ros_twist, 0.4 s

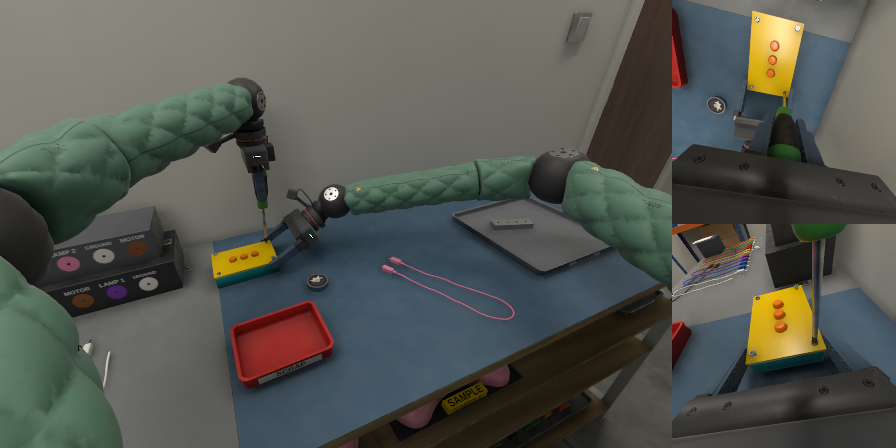R 911 25 33, 13 87 -47, 99 -15 0, 100. L 948 13 179, 1 0 -100, 98 -19 1, 29. Base. Camera 267 210 487, 74 -44 -51, -53 -85 -4

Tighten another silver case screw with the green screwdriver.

right_twist: {linear: {x: 0.000, y: 0.000, z: 0.000}, angular: {x: 0.00, y: 0.00, z: 0.00}}
right_gripper: {position: 0.088}
left_twist: {linear: {x: -0.012, y: 0.010, z: 0.000}, angular: {x: 0.00, y: 0.00, z: -1.97}}
left_gripper: {position: 0.010}
cmd_vel: {linear: {x: 0.000, y: 0.000}, angular: {z: 0.000}}
